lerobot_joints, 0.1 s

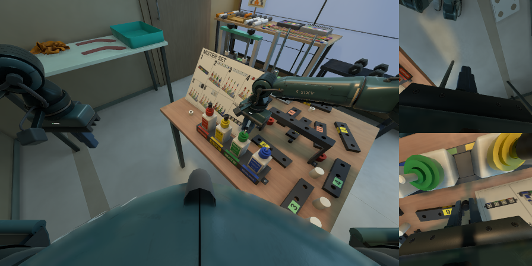R joints 91 40 -107 91 -89 73 -80, 501 -202 104, 1 1 -100, 76 65 2, 17. L joints 99 78 -91 130 -84 95 -127, 334 303 232, 1 0 -100, 0 100 0, 0. Torso joints 384. Base. Head 0 50. Camera 106 0 547, 64 0 -77, 0 -100 0
{"right_j1.pos": 90.9, "right_j2.pos": 39.9, "right_j3.pos": -107.1, "right_j4.pos": 90.5, "right_j5.pos": -89.5, "right_j6.pos": 72.6, "right_j7.pos": -79.8, "right_grip.pos": 15, "left_j1.pos": 99.3, "left_j2.pos": 77.6, "left_j3.pos": -91.1, "left_j4.pos": 130.0, "left_j5.pos": -83.8, "left_j6.pos": 94.7, "left_j7.pos": -127.5, "left_grip.pos": 0, "t1.pos": 383.9, "forward.pos": 0.0, "left.pos": 0.0, "turn_left.pos": 0.0, "pan.pos": 0.0, "tilt.pos": 50.0}

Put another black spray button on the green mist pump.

{"right_j1.pos": 95.9, "right_j2.pos": 41.4, "right_j3.pos": -104.4, "right_j4.pos": 93.8, "right_j5.pos": -86.2, "right_j6.pos": 78.4, "right_j7.pos": -83.3, "right_grip.pos": 0, "left_j1.pos": 99.3, "left_j2.pos": 77.7, "left_j3.pos": -91.1, "left_j4.pos": 130.0, "left_j5.pos": -83.8, "left_j6.pos": 94.7, "left_j7.pos": -127.5, "left_grip.pos": 0, "t1.pos": 383.9, "forward.pos": -0.1, "left.pos": -0.1, "turn_left.pos": 0.0, "pan.pos": 0.1, "tilt.pos": 49.9}
